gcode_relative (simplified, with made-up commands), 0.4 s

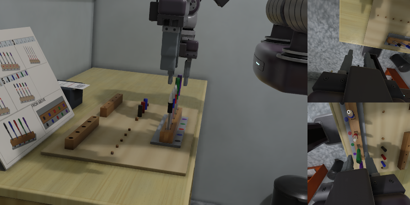R 361 -51 150, 0 0 -100, 100 2 0, 35. L 347 321 256, 0 0 -100, 1 -100 0, 34. Base. Camera 256 1071 369, 15 -96 -25, -98 -17 9

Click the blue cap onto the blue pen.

T1 G91 G1 X14.3 Y-16.8 Z32.7 A0.0 B-0.1 C0.5 S34.5
T2 G91 G1 X-0.4 Y0.1 Z0.1
